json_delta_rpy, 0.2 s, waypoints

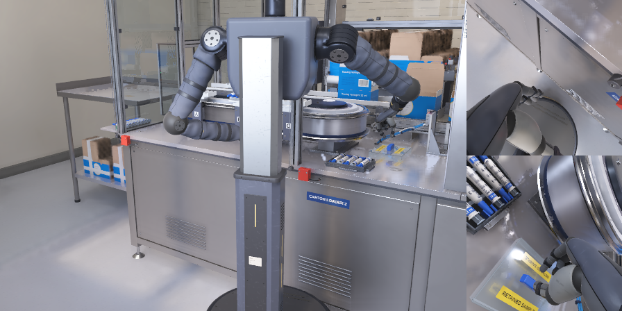R 609 -378 904, 20 -22 -95, 24 96 -18, 8, tips 15 31 124, 15 63 126, 6 44 73, -10 40 66, -21 39 60. L 239 81 765, -8 -69 -72, -51 -59 62, 96, tips 15 12 123, 21 -106 124, 4 -106 125, -13 -107 122, -28 -104 102. Base. Camera -1548 -453 1416, 90 34 -28, 35 -93 -2

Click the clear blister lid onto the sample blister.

{"right": {"position": {"x": 26.3, "y": -10.7, "z": -12.0}, "rotation": {"roll": -1.5, "pitch": -3.2, "yaw": 0.7}, "thumb": {"thumb_x": 0.1, "thumb_y": -0.2, "thumb_z": 0.0}, "index": {"index_x": -0.4, "index_y": -0.8, "index_z": -0.1}, "middle": {"middle_x": -0.1, "middle_y": 0.1, "middle_z": 0.2}, "ring": {"ring_x": 0.0, "ring_y": -0.2, "ring_z": -0.1}, "little": {"little_x": 0.3, "little_y": -0.1, "little_z": 0.1}}, "left": {"position": {"x": 0.0, "y": 0.1, "z": 0.0}}, "base": {"forward": 0.1, "left": 0.0, "turn_left": 0.0}}
